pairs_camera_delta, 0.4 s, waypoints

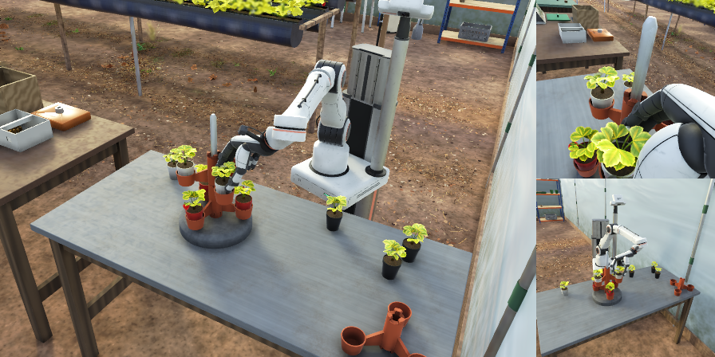R -127 3 1351, -47 82 34, -35 -52 78, 49, tips 21 31 177, 34 101 178, 9 101 178, -15 61 79, -31 60 72. Base. Camera 967, 4 -85 -53

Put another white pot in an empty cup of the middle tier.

position x=+0 y=+4 z=+3 rotation rx=+0.0 ry=+0.0 rz=-0.2 grip=-15 thumb thumb_x=+1 thumb_y=+10 thumb_z=-2 index index_x=-1 index_y=-6 index_z=-1 middle middle_x=+0 middle_y=-3 middle_z=-1 ring ring_x=+0 ring_y=+1 ring_z=+0 little little_x=+1 little_y=+0 little_z=+0 | base forward=+0 left=+0 turn_left=+0.0
